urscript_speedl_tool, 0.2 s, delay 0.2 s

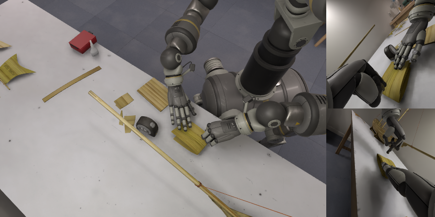R 74 726 389, 4 98 -21, 22 -21 -95, 27, tips 47 87 62, 22 122 79, 4 130 85, -15 121 82, -33 103 71. L 147 662 268, -31 95 -5, 94 32 15, 0, tips 18 -37 67, 15 -39 104, 5 -36 62, -8 -33 55, -18 -32 50. Camera 1466, 1 87 49, 100 -1 0

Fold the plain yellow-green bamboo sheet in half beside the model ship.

speedl(in_tool([0.000, 0.000, 0.000, 0.00, 0.00, 0.00]), a=5) # right
rq_move(175) # right
set_thumb([0.000, 0.000, 0.000]) # right
set_index([0.000, 0.000, 0.000]) # right
set_middle([0.000, -0.005, 0.003]) # right
set_ring([0.000, 0.000, 0.000]) # right
set_little([0.000, 0.000, 0.000]) # right
speedl(in_tool([-0.013, 0.021, 0.080, 0.00, -0.02, -0.05]), a=5) # left
rq_move(255) # left
set_thumb([0.000, 0.000, 0.000]) # left
set_index([0.000, 0.000, 0.000]) # left
set_middle([0.000, 0.000, 0.000]) # left
set_ring([0.000, 0.000, 0.000]) # left
set_little([0.000, 0.000, 0.000]) # left
